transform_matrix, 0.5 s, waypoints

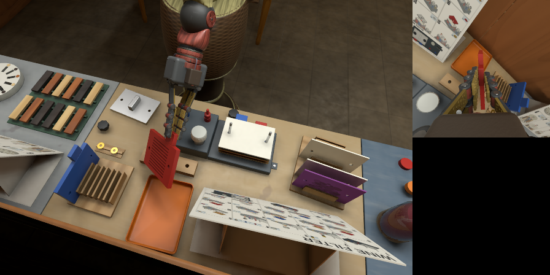R 668 72 230, 72 -7 -70, 46 -70 54, 11. Base. Camera 983 227 785, -49 -10 -87, -23 97 2
matrix: 0.527 0.459 0.715 0.668 0.707 -0.703 -0.069 0.072 0.471 0.543 -0.695 0.230; gripper: 0.011
base: 0.000 0.000 0.000

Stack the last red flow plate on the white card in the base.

matrix: 0.141 0.275 0.951 0.546 0.945 -0.324 -0.047 0.227 0.295 0.905 -0.306 0.202; gripper: 0.000
